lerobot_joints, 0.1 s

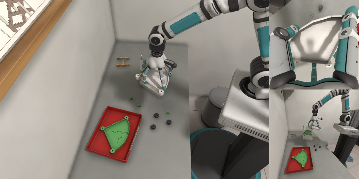R joints -10 17 112 1 51 -20, 531 89 322, 0 1 -100, 87 49 0, 129, tips 0 -74 147, 106 -35 135, 43 59 147, -42 58 147, -105 -34 136. Torso joints 706. Base. Camera 233 787 1110, 34 -54 -77, -88 -48 -5
{"j1.pos": -10.4, "j2.pos": 16.9, "j3.pos": 112.4, "j4.pos": 0.5, "j5.pos": 50.7, "j6.pos": -19.6, "grip.pos": 82, "thumb_x.pos": 0.0, "thumb_y.pos": -73.6, "thumb_z.pos": 146.9, "index_x.pos": 106.2, "index_y.pos": -34.7, "index_z.pos": 135.2, "middle_x.pos": 43.2, "middle_y.pos": 58.5, "middle_z.pos": 146.7, "ring_x.pos": -42.1, "ring_y.pos": 57.5, "ring_z.pos": 146.7, "little_x.pos": -104.8, "little_y.pos": -34.3, "little_z.pos": 136.2, "t1.pos": 706.0, "forward.pos": 0.0, "left.pos": 0.0, "turn_left.pos": 0.0}

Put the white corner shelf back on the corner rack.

{"j1.pos": -3.5, "j2.pos": 19.4, "j3.pos": 108.5, "j4.pos": -0.1, "j5.pos": 52.0, "j6.pos": -26.0, "grip.pos": 72, "thumb_x.pos": 0.0, "thumb_y.pos": -41.5, "thumb_z.pos": 144.5, "index_x.pos": 100.3, "index_y.pos": -32.7, "index_z.pos": 140.0, "middle_x.pos": 24.1, "middle_y.pos": 33.2, "middle_z.pos": 144.9, "ring_x.pos": -23.5, "ring_y.pos": 32.4, "ring_z.pos": 144.8, "little_x.pos": -99.9, "little_y.pos": -32.5, "little_z.pos": 140.4, "t1.pos": 706.0, "forward.pos": 0.0, "left.pos": 0.1, "turn_left.pos": 0.0}
